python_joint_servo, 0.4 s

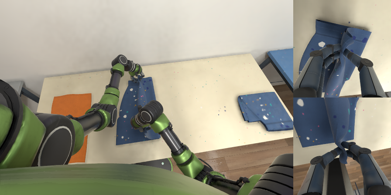R joints -50 -6 119 26 -97 127, 283 63 975, 6 -16 -98, 34 -92 17, 0, tips 0 -6 143, 12 6 147, -12 13 142. L joints 6 22 67 47 -74 104, 640 185 890, 5 -13 -99, 45 -88 14, 0, tips 0 8 145, 12 -10 146, -12 -8 146. Torso joints 738. Base. Head 12 63. Camera 96 13 1724, 44 9 -89, 20 -98 0
right.servo_j([-0.879, -0.096, 2.084, 0.447, -1.689, 2.219])
right.gripper.move(0.000)
right.move_thumb(0.000, -0.006, 0.143)
right.move_index(0.012, 0.006, 0.147)
right.move_middle(-0.012, 0.013, 0.142)
left.servo_j([0.108, 0.384, 1.167, 0.813, -1.296, 1.813])
left.gripper.move(0.000)
left.move_thumb(0.000, 0.008, 0.145)
left.move_index(0.012, -0.010, 0.146)
left.move_middle(-0.012, -0.008, 0.146)
torso.move(0.738)
base.move(0.000, 0.000, 0.000)
head.move(0.202, 1.100)

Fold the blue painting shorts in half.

right.servo_j([-0.978, -0.066, 1.948, 0.423, -1.547, 2.260])
right.gripper.move(0.001)
right.move_thumb(0.000, 0.018, 0.127)
right.move_index(0.012, -0.021, 0.132)
right.move_middle(-0.012, 0.003, 0.138)
left.servo_j([0.132, 0.395, 1.110, 0.843, -1.314, 1.714])
left.move_thumb(0.000, -0.022, 0.126)
left.move_index(0.012, 0.015, 0.134)
left.move_middle(-0.012, 0.016, 0.133)
